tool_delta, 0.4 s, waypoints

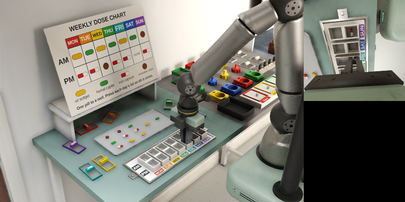R 112 742 979, 0 100 0, 70 0 -72, 10. Base. Camera 1616, 0 51 86, 100 1 0

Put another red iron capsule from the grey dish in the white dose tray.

R500498500500500500497 B500500500
